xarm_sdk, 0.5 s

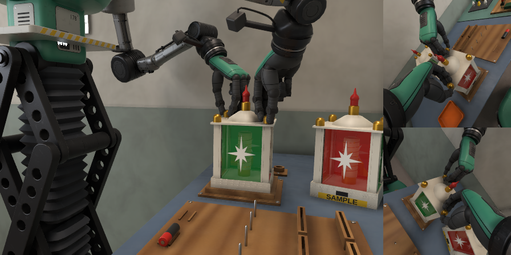R 476 26 973, 3 5 -100, -42 91 3, 16, tips 17 32 124, 24 63 125, 7 62 125, -10 40 59, -22 40 53. L 373 130 975, -2 0 -100, -89 46 2, 16, tips 13 -30 124, 24 -62 125, 6 -59 125, -10 -40 59, -21 -39 53. Base. Camera 523 -605 1028, -31 94 -13, 95 31 0
right.set_servo_cartesian([476.3, 26.0, 973.1, 178.2, 2.4, -155.5])
right.set_gripper_position(142)
right.move_thumb(17.0, 31.5, 124.1)
right.move_index(23.8, 62.6, 124.6)
right.move_middle(6.7, 62.5, 124.9)
right.move_ring(-9.5, 39.6, 58.6)
right.move_little(-21.6, 40.4, 53.1)
left.set_servo_cartesian([372.9, 130.1, 974.9, 179.1, -0.6, -117.2])
left.set_gripper_position(138)
left.move_thumb(13.3, -30.0, 124.0)
left.move_index(24.2, -61.8, 125.0)
left.move_middle(5.6, -59.4, 124.6)
left.move_ring(-9.5, -40.2, 58.5)
left.move_little(-21.5, -39.1, 53.0)
base.move(0.0, 0.0, 0.0)

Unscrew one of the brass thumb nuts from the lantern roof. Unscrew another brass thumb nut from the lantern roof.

right.set_servo_cartesian([475.3, 25.8, 974.9, 176.8, 2.9, -212.2])
right.set_gripper_position(173)
right.move_thumb(14.9, 29.5, 123.9)
right.move_index(23.8, 64.0, 124.6)
right.move_middle(6.6, 63.8, 124.8)
right.move_ring(-9.5, 40.5, 63.0)
right.move_little(-21.6, 40.4, 56.1)
left.set_servo_cartesian([372.8, 130.8, 975.2, 177.8, -1.3, -174.2])
left.set_gripper_position(181)
left.move_thumb(14.1, -29.5, 124.2)
left.move_index(24.2, -64.8, 125.3)
left.move_middle(5.6, -63.3, 124.8)
left.move_ring(-9.5, -41.2, 63.0)
left.move_little(-21.5, -40.1, 57.2)
base.move(-0.1, -0.2, 0.0)
